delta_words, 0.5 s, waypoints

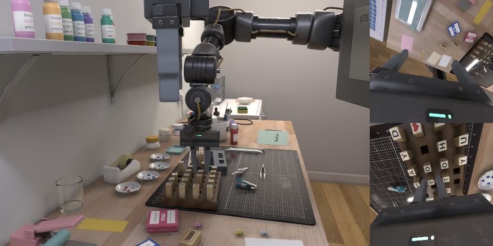R 40 323 838, 1 100 0, -98 1 18, 24. L -16 35 377, 0 100 0, 2 0 100, 110. Base. Camera 1106, 0 22 98, 100 2 0

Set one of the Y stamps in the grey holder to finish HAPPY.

R right 1 down 17 tipaway 0 close 14 L right 0 B500500500
